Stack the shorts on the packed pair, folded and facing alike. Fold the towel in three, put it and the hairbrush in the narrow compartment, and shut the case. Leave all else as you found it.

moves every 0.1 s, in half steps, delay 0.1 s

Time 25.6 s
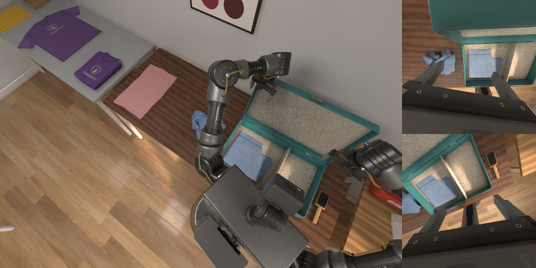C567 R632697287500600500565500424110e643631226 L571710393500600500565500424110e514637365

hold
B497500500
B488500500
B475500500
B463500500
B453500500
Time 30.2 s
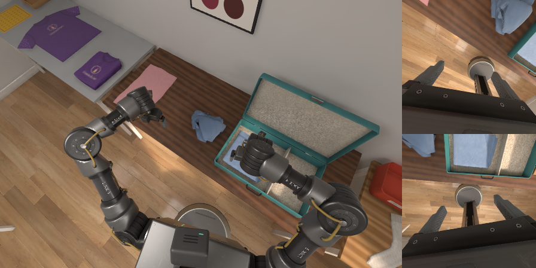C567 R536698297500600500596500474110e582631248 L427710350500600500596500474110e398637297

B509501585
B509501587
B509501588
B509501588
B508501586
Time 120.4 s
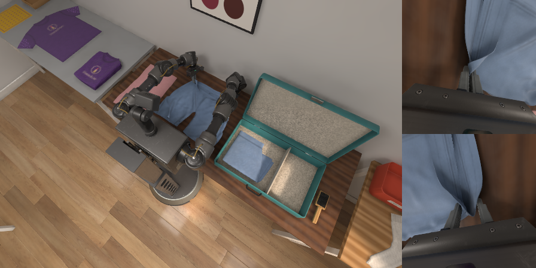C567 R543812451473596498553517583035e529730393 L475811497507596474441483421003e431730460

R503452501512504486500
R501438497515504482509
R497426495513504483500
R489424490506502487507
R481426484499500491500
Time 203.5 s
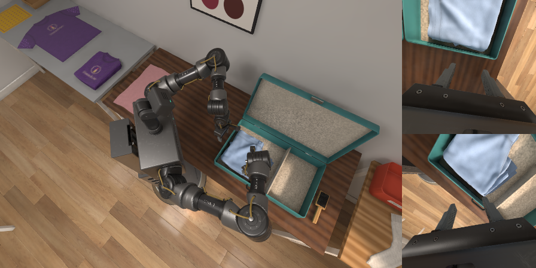C567 R556754300497600508594500535060e537670238 L524759352511599492443500418060e513674416

B498500498
B492500491
B483500482
B474501472
L492496495 B465501463
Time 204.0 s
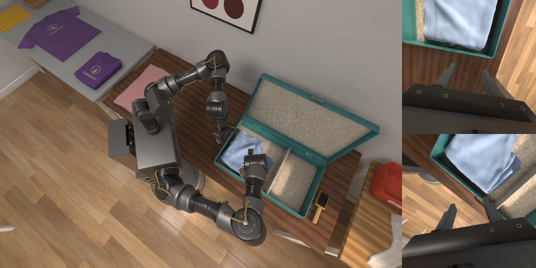C567 R551754294497600508595500531060e531670234 L521759348511599491440499420060e512674413

R492496495 B457502456
L496498498 B449502449
R497498499 B443503441
B438503435
R495498499 L495498499 B435504431
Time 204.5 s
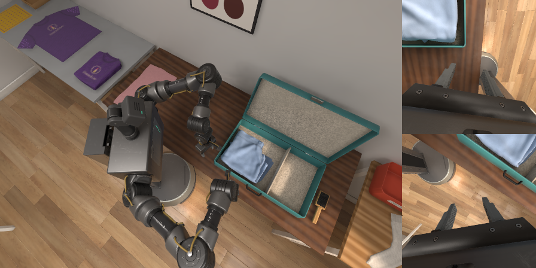C567 R515754267499600508599500512060e488670213 L496759325509599489426499433060e501674393

B431504427
R496498500 B430505426
B429505426
B430505427
B432505429
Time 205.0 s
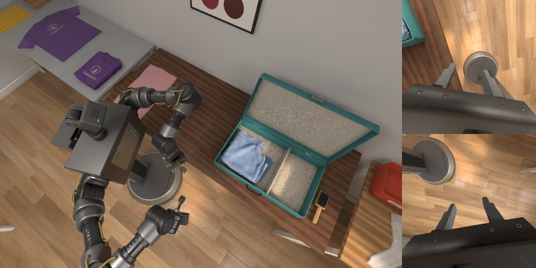C567 R451754240502600509598500483060e403670196 L450759301506599487409500458060e473674362

B434504432
B439504437
B444503442
R504500502 B452503449
B458502457
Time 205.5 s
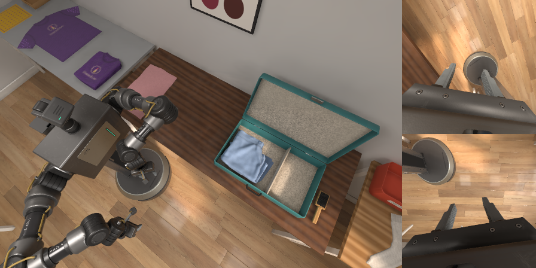C567 R402754233504600508593500462060e352670199 L414759293503599486402500478060e452674349

B467502465
B476501476
R507502500 L505502501 B485501485
B493501494
L507502500 B499501501
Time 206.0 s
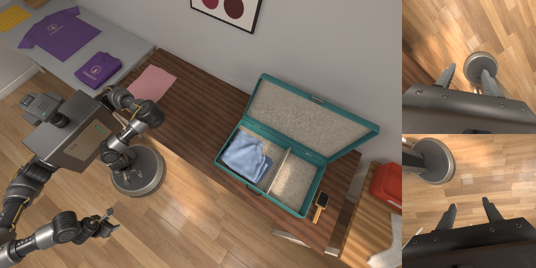C567 R379754234505600508588500453060e321670206 L397759293502599486401500488060e438674343

B501501507
B501501513
B500501521
R499498503 L499498503 B500501529
R502498503 B500501536
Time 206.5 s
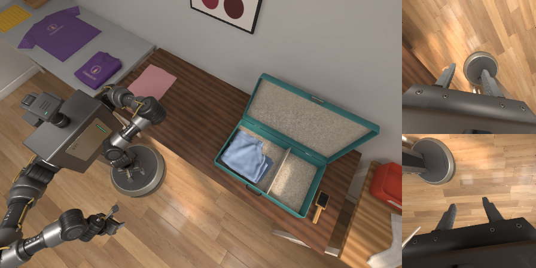C567 R386754237504600508591500458060e327670207 L400759296502599486402500483060e439674348

B500501542
B500501547
R501500502 B500501553
L499500503500498500500 B500501559
B499501564
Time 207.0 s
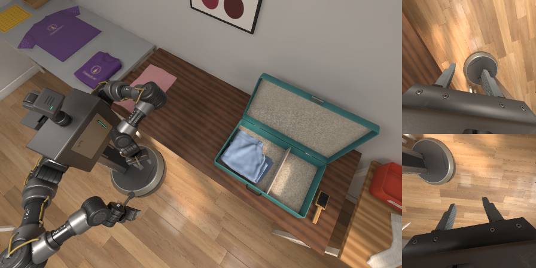C567 R407754253502600508597500476060e357670212 L410759314505599487407500463060e437674373

B499501569
B500501573
B500501576
B499501579
B499501582
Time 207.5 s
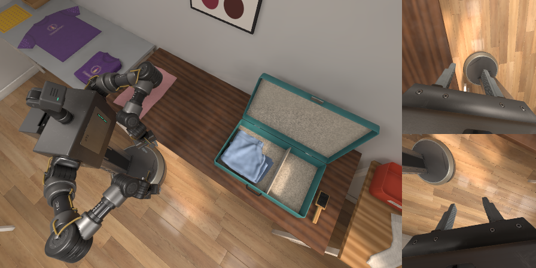C567 R429754277500600509600500500060e386670223 L416759337508599489419500442060e430674398

R499498503 B499501584
B499501586
B499501586
L498498501 B499501587
B499501587
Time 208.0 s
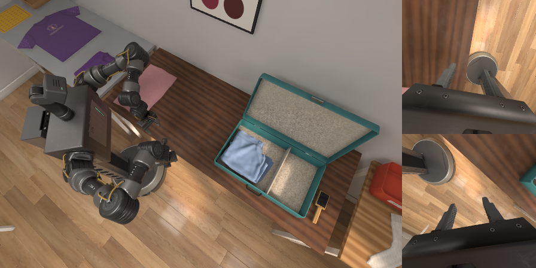C567 R446754315497600508595500531060e422670250 L416759368511599491441500419060e410674430

B499501586
B499501585
B499501585
B499502582
B499502579
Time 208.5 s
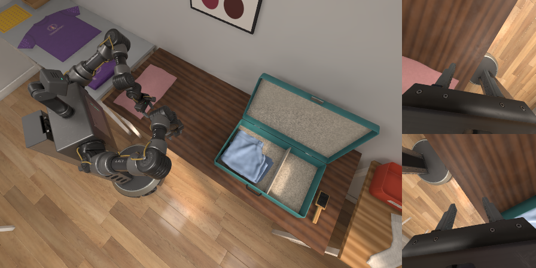C567 R451754361495600507579500562060e452670296 L404759401513599496472500404060e374674458

B499502575
B498502571
B498502567
B499502563
R499500498 B499502558
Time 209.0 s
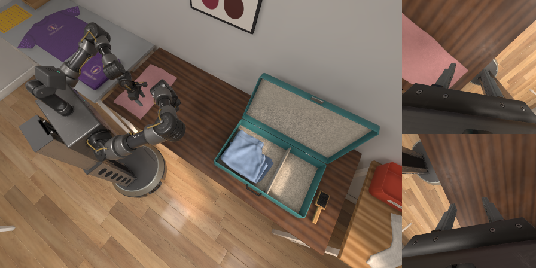C567 R444754395493600505560500580060e462670332 L389759421514599499497500400060e345674469

B498502552
R501500497 L502500499 B498502546
B499502542
B499502535
B499502528
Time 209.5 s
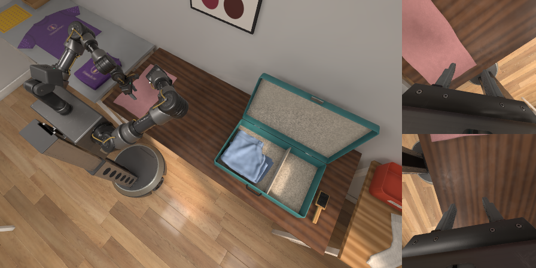C567 R436754413492600504547500588060e463670353 L377759431514599501513500401060e328674472

B499502522
R501500497 B499502515
L501500497 B499502507
B504502502
B516502500
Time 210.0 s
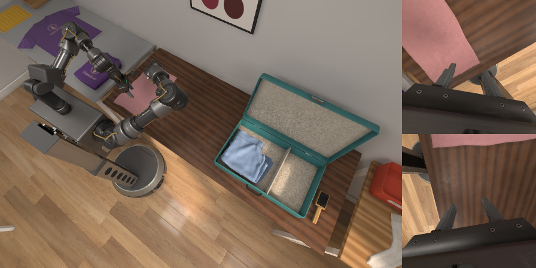C567 R432754420492600504541500591060e463670364 L372759434514599503519500402060e319674472

R502500503 B532502496
B545501488
R506506510 B551501486
L507502503500502500500 B551500487
B543500488
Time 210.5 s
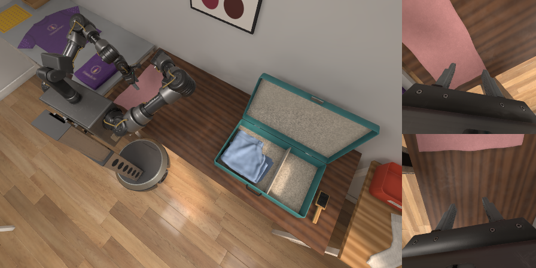C567 R441754440492600503540500592060e471670380 L381759453514599502521500402060e325674487

B529500489
hold
hold
hold
hold
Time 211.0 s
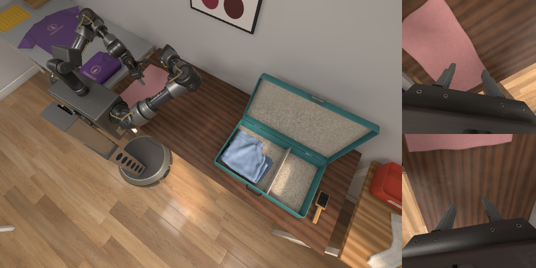C567 R447754444492600504542500591060e478670388 L388759459514599503517500401060e335674498

hold
hold
hold
hold
hold
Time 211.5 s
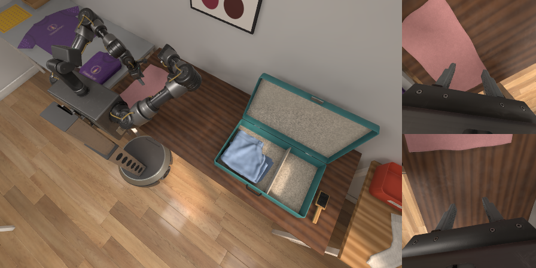C567 R447754446492600503542500591060e477670388 L387759460514599502518500402060e334674498

hold
hold
R495506515500500500497 L495504519500504500500e486490504
R491512527500502500500 L490506537500510500496e470484511
R485520544500504500500 L482512560500514500500e455496525
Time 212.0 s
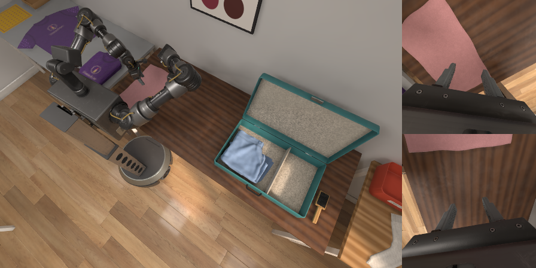C567 R446755447492600504542500591058e477670389 L387759462514599502516500401060e333674498

R481526558500504500496 L480518575500518500494e449514536
R479532569501504502500 L480522590500522500500e444522539
R478536572501504502497 L480524594500524500497
R480538571501506502500 L482528593500524500500
R478538572502506499497 L485530591500524500497
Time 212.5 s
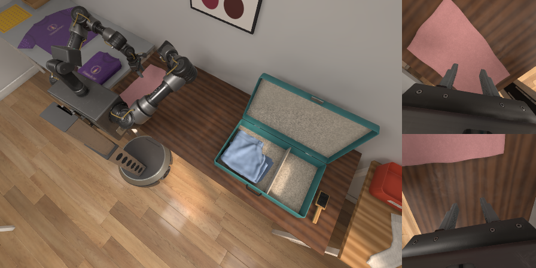C567 R442762463491600504545501589050e472674404 L382764482514599499498500400051e320676506

R479540574502506499500 L486532593501524502500
R479542574501504502497 L488532592501524502497
R480542571501504502500 L493534589502524499500e482522513
R480544571503504501500 L496536589502524499497e490522511
R483544571502506499500 L496538586501524502500e500522507
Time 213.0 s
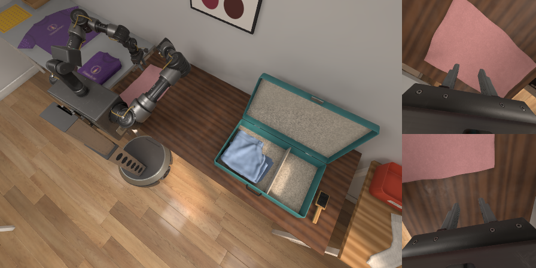C567 R436774483491599504549501587044e461685424 L379774507513599496475500403042e312684512

R483546571502506499495 L498542585501522502500e510526505
R484548573502506499500 L501544586503522501500
R483548571502506499500 L502548585503522501495
R483550571500506500500 L504550587503522501500
R484552570500506500496 L506552583503522501500
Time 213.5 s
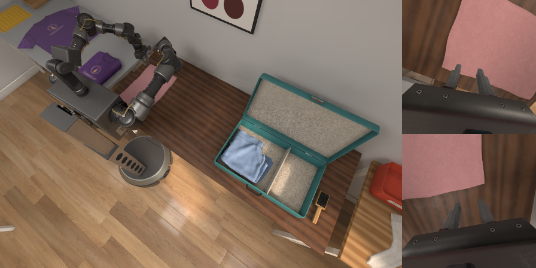C567 R431786501491599505554501584039e446696439 L379785529511599494457499410037e317693513

R485550568 L507550577503520501500
R486548562502504499500 L509550569501518502497
R491538550502504499500 L508542556501514502500e554560481
R492528537502504499500 L509532541503512501500e543556483
R496514521 L506516522503506501500e527534491
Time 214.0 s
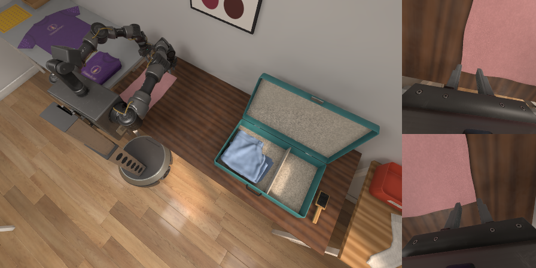C567 R428796514491599505557501582035e429708448 L380796545509599493445499417034e328703510

hold
hold
hold
L500500500
R500504500 L498506501
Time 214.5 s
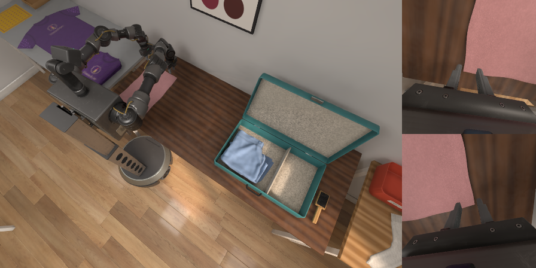C567 R428797516491599506557500582035e424712450 L381797546508599494443500418034e331708509

R500512500 L497512499
R501524497 L497524499501500502500
R501536497499500498500 L497536499
R501544497 L497544499501500502500
R501548497498500497500 L497548499501500502500
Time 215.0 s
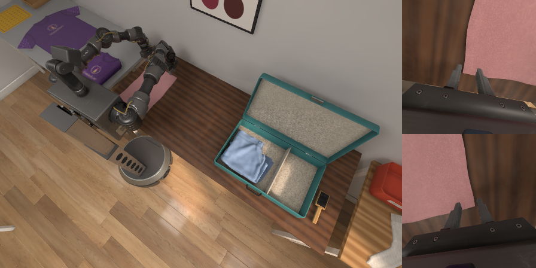C567 R428803515492600505557500582035e423715450 L381803546508600494443500418034e332711509

R501546497 L496546500502500503500e513544490
R501546497 L496546500e512544488
R501540497501500497500 L497540499503500501500
R499530498 L498532501503500501500
R499518498 L498520501
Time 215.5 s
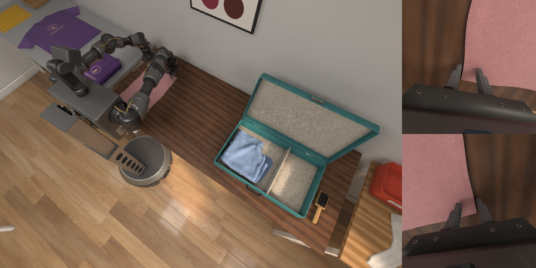C567 R428815515494600504557500582035e419726450 L380815547506600496443500418034e334721507

hold
hold
L500504500
hold
hold
R500504500500500500493 L500504500500500500494
